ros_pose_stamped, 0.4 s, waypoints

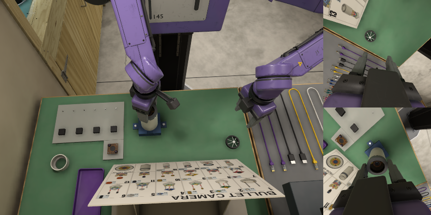R 404 -109 129, 0 -1 -100, -90 44 0, 59. L 441 200 123, 0 0 -100, -93 -36 0, 56. Base. Camera 746 -87 796, -46 3 -89, 6 100 0
right_pose: {position: {x: 0.4043, y: -0.1094, z: 0.1287}, orientation: {x: 0.529, y: -0.849, z: 0.003, w: 0.004}}
right_gripper: {position: 0.0588}
left_pose: {position: {x: 0.4407, y: 0.2003, z: 0.1229}, orientation: {x: -0.824, y: 0.567, z: -0.002, w: 0.000}}
left_gripper: {position: 0.0559}
base: {forward: 0.0000, left: 0.0000, turn_left: 0.000}

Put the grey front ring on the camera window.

right_pose: {position: {x: 0.4059, y: -0.1086, z: 0.1277}, orientation: {x: 0.653, y: -0.757, z: 0.005, w: 0.002}}
right_gripper: {position: 0.0688}
left_pose: {position: {x: 0.4416, y: 0.1995, z: 0.1226}, orientation: {x: -0.824, y: 0.567, z: -0.002, w: 0.000}}
base: {forward: -0.0004, left: 0.0000, turn_left: 0.000}
